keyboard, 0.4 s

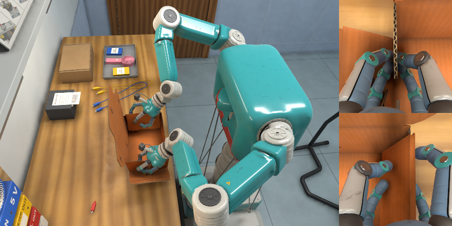R -109 902 750, -65 75 -13, 41 49 76, 41, tips 0 -15 123, 41 0 123, 0 40 123, -24 0 118. L -83 931 539, -69 72 -9, -59 -50 63, 1, tips 0 6 121, 8 0 122, 0 -8 122, -7 0 122. Base. Camera 958, 2 75 66, 100 -3 0

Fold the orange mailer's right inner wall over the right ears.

R> w1 x9 thumb 0 7 0 middle 0 1 0 L> x1
